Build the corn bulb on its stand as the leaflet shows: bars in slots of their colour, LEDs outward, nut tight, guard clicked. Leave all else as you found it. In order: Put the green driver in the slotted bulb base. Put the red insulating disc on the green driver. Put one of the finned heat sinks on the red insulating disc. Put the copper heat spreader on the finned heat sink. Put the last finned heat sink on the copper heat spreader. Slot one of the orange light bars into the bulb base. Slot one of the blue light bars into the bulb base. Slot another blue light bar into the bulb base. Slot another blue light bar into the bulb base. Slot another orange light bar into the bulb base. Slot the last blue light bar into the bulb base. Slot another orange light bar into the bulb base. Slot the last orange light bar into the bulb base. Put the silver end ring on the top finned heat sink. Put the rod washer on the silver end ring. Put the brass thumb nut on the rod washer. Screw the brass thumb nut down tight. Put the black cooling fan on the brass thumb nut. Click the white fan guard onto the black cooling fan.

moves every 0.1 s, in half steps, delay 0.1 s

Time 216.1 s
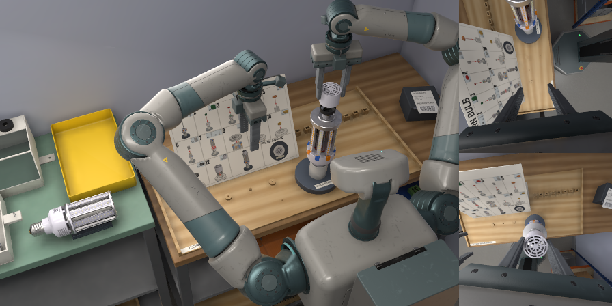C549 R567770538501600501599499512057e649721529 L508788513500600500537500407066e445723457

hold
hold
R501500497
hold
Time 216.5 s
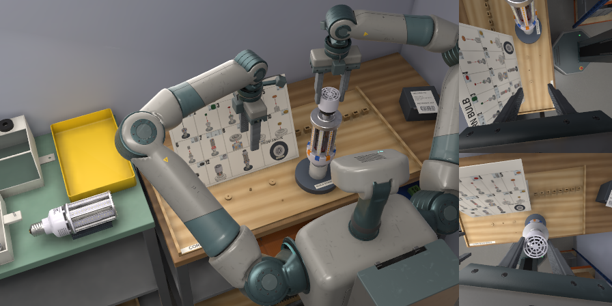C549 R566773537500600500599500512057e649722530 L508788513500600500537500407066e445723457

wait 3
R501498497 L502498499
hold
R502500499
hold
hold
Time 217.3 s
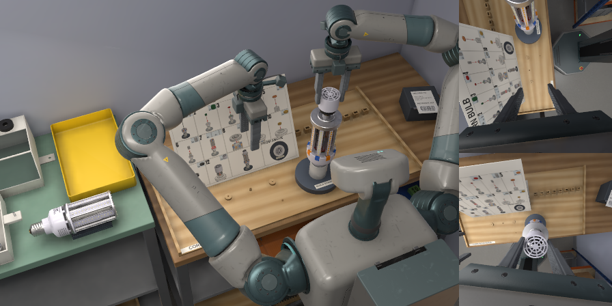C549 R567773537500600500599500512057e649722530 L509788514500600500537500407066e445723457

hold
R499516496
R499536496
R499552498
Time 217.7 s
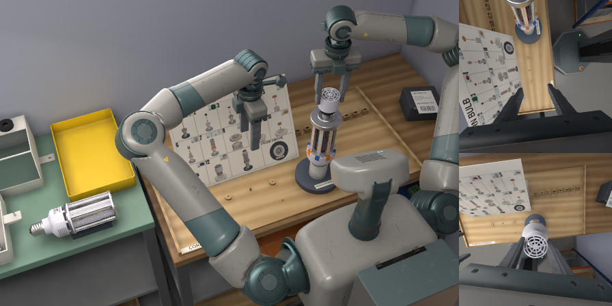C549 R567774537500600500599500512057e650723530 L509788514500600500537500407066e446723457

R499556498
R501540497
hold
hold
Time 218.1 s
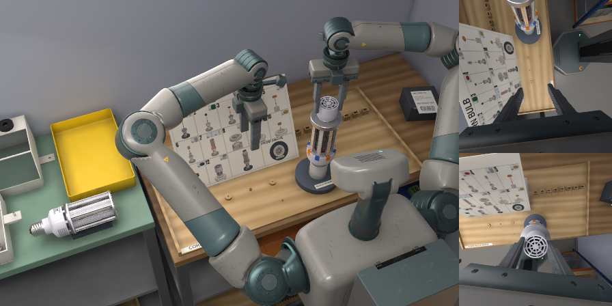C549 R567783537500600500599500512057e650727533 L509788514500600500537500407066e446723457

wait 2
R499498498
R499500498
R499504498
R499508498
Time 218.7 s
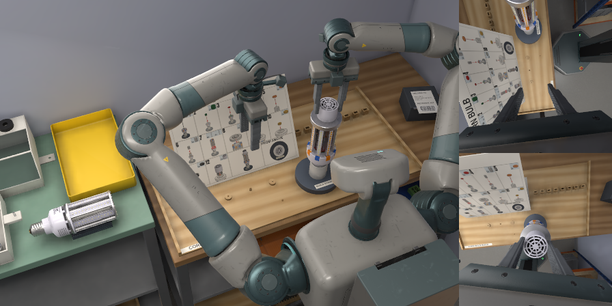C549 R567783537500600500599500512057e651727533 L509788514500600500537500407066e445723457

R501512497
R501512497
R501514497
R501520497e497504503
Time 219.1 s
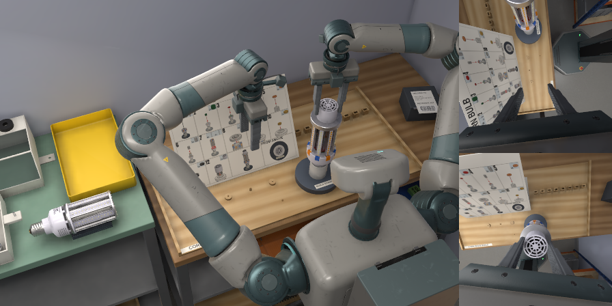C549 R567784537500600500599500512057e651728533 L509788514500600500537500407066e445723457

R499524498
R499526498
hold
L500500500
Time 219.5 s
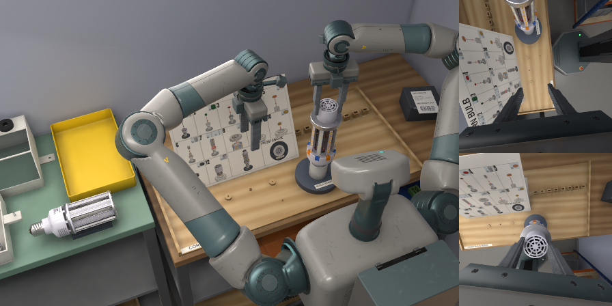C549 R567784537500600501599500512057e651727533 L509788513500600500537500407066e445723457

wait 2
R502526499
hold
R502528499
R502532499
R502534499
R501534497
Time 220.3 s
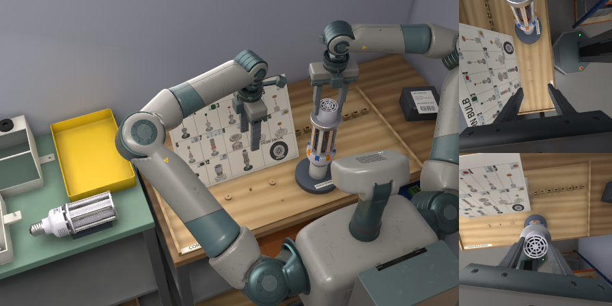C549 R567785537500600501599500512058e651727533 L509788513500600500537500407066e445723457

R501534497
hold
hold
hold
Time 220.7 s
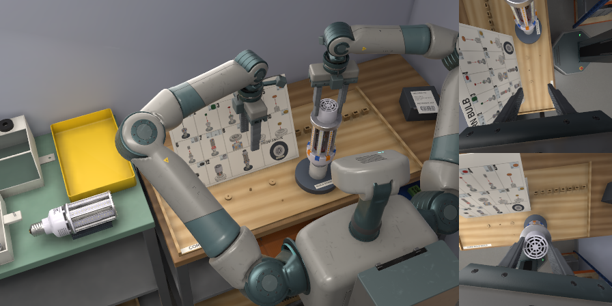C549 R567785537500600501599500512057e651728533 L509788513500600500537500407066e445723457

hold
R501518497
R501508497
R501502497
R501496497
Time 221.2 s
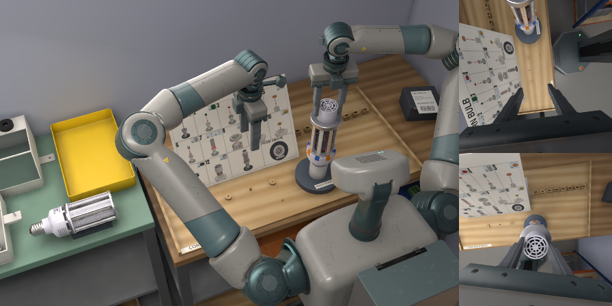C549 R567786537500600501599500512057e651728533 L509788514500600500537500407066e445723457

R501494497
hold
hold
R501498497500500500500
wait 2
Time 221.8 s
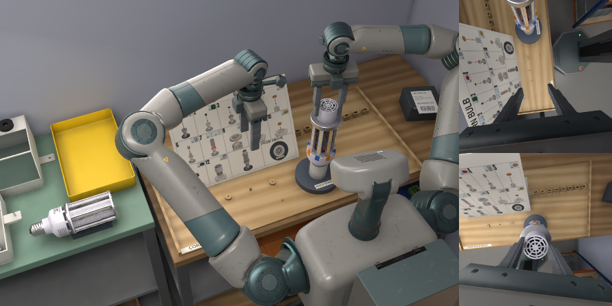C549 R567786537500600501599500512057e651728533 L509788514500600500537500407066e445723457

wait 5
R501498497500500500522
hold
hold
hold
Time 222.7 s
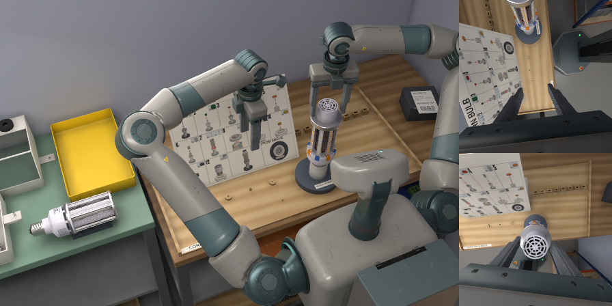C549 R567785537500600501599500512079e651728533 L509788514500600500537500407066e445723457

hold
R499480498
R497450499499500498500
R511418496
R535400491e516466472
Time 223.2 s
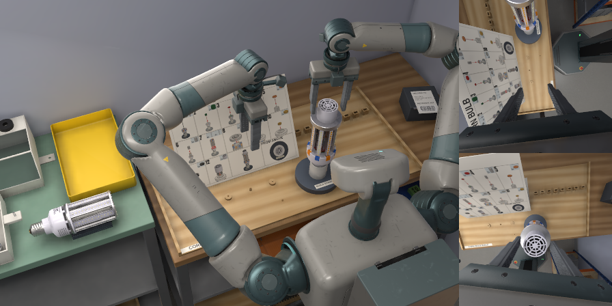C549 R567781537500600501599500512079e651727533 L509788514500600500537500407066e445723457

R572404482e551476464
R607422479e584492461
R632450479e606514463
R643474480498500501500e617532465
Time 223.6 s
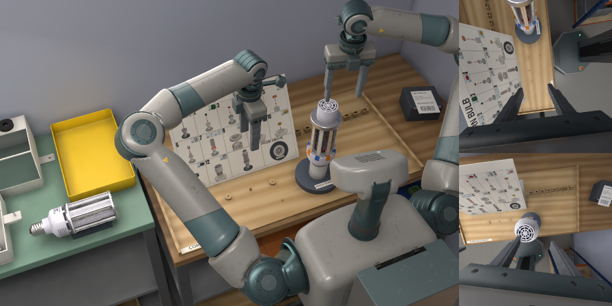C549 R578767535500600501599500512079e657723528 L508788514500600500537500407066e445723457

R634492485e609538466
R618500486497500499500e596528460
R583502489e568514463
R546500491e536502475
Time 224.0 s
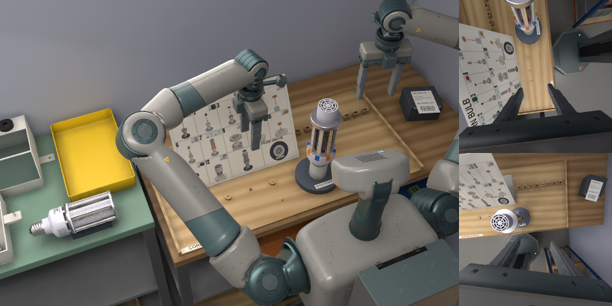C549 R599765533499600500599501512079e676728521 L509788514500600500537500407066e445723457

R517498494
hold
hold
hold
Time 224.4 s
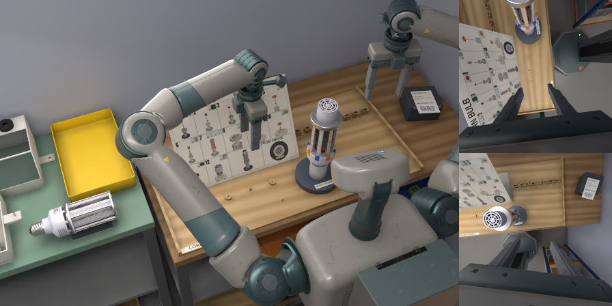C549 R603765533500600500599500512079e681728518 L509788514500600500537500407066e445723457

hold
hold
hold
hold
